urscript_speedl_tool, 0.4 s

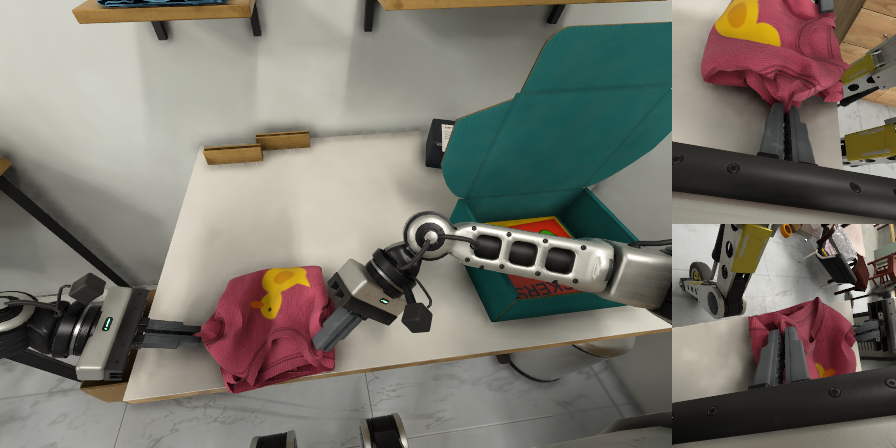R -16 425 137, -66 60 -46, -64 -76 -8, 5. L -219 446 150, 86 50 10, 12 0 -99, 4. Base. Head -8 50. Camera 1248, 0 77 64, 100 0 0

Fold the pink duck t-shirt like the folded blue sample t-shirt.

speedl(in_tool([0.000, 0.000, 0.000, 0.00, 0.00, 0.00]), a=5) # right
rq_move(239) # right
speedl(in_tool([0.024, -0.006, 0.025, 0.00, 0.18, 0.00]), a=5) # left
rq_move(241) # left
set_base([0.000, 0.000, 0.000])
set_head([0.00, 0.00])
